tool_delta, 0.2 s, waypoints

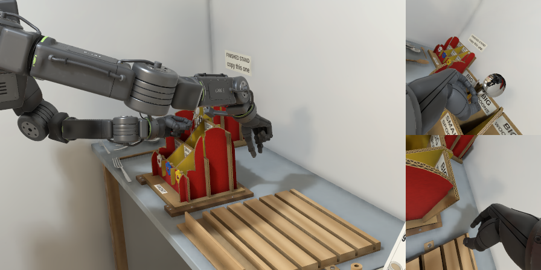R 112 490 1351, 13 98 -14, 51 6 86, 14, tips 13 21 105, 13 58 105, 5 36 62, -8 34 56, -18 33 50. L -56 452 1492, 98 20 -4, -3 -5 -100, 0, tips 14 -32 90, 16 -44 91, 5 -37 57, -8 -35 50, -18 -33 45. Base. Camera 612, -2 31 95, 100 6 0

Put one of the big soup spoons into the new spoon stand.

R500500500t500500500i500500500m500500500r500500500l500500499 L476498501500500500501t501497499i500503498m500500500r500500500l501500501 B500500500
